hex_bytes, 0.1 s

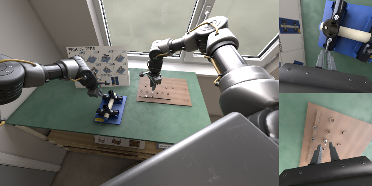R 94 586 535, 0 100 0, -40 0 92, 23. L -258 570 460, 3 97 26, -11 26 -96, 8. Base. Camera 655, 0 77 63, 100 0 0

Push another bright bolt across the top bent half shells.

7F97FD878800800800CA184680F7FC800800800FFF800800800
